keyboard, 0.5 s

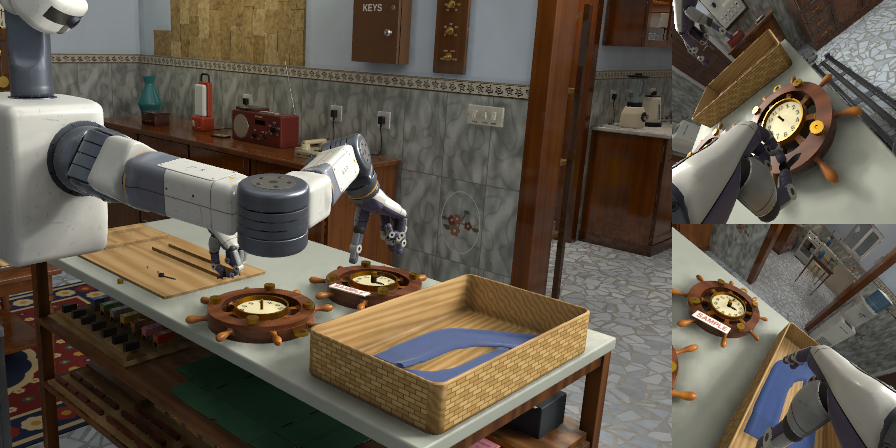R 89 397 1339, 0 100 0, 71 0 70, 96, tips 15 -13 123, 24 106 124, 7 106 126, -9 40 66, -21 39 59. L -226 531 1553, 0 100 0, -77 0 63, 2, tips 18 -34 106, 19 -58 108, 6 -45 63, -10 -42 56, -22 -41 51. Base. Camera 599, 1 25 97, 100 -3 0

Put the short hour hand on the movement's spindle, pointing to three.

L> d76 f2 s73 e9 x2
